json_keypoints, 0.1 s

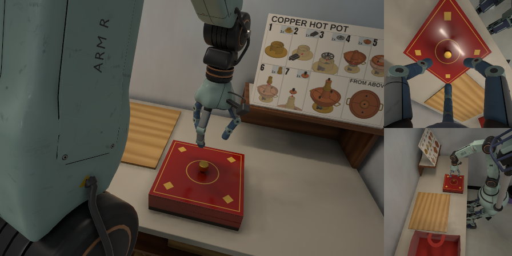R 345 -115 191, -2 0 -100, -26 96 0, 70, tips 0 -43 146, 37 22 147, -37 22 146. Base. Camera -148 -136 528, 83 11 -55, 20 -97 10
{"arm": {"points": [347.6, -114.5, 310.6, 356.5, -158.3, 190.6, 333.0, -71.7, 190.8], "thumb": [0.0, -42.8, 146.3], "index": [37.2, 21.7, 146.7], "middle": [-36.7, 21.7, 146.4]}, "base": [0.0, 0.0, 0.000]}

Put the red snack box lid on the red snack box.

{"done": true}
